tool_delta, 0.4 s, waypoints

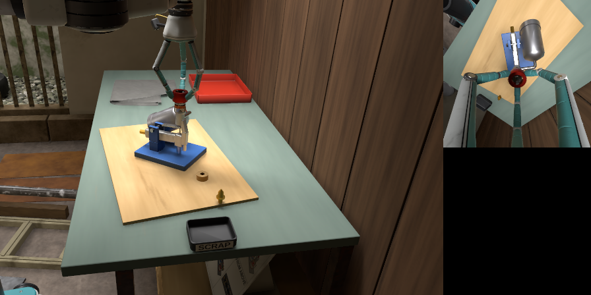R -92 347 969, 0 100 0, 89 0 46, 35, tips 0 -24 198, 21 13 199, -20 12 198. Camera 562, 3 46 89, 100 -5 0

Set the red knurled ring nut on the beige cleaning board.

R461466469500500500486t500524492i469479487m530482487
